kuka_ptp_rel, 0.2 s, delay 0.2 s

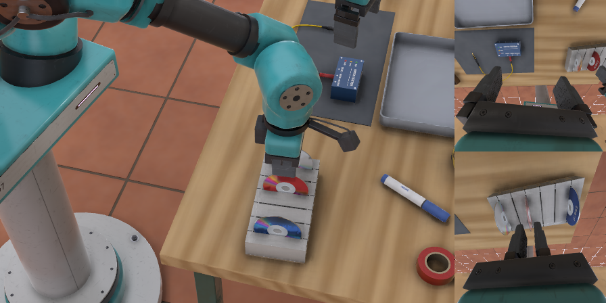R joints -28 51 86 -22 54 25, 661 26 119, 0 0 -100, 30 -96 0, 17. L joints -7 34 86 -22 65 17, 672 280 235, 0 0 -100, 0 -100 0, 94. Camera 969 -658 1014, -34 56 -75, 88 48 -4

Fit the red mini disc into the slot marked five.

R: PTP_REL {A1 0.20, A2 0.78, A3 0.42, A4 -0.40, A5 -1.16, A6 0.42}
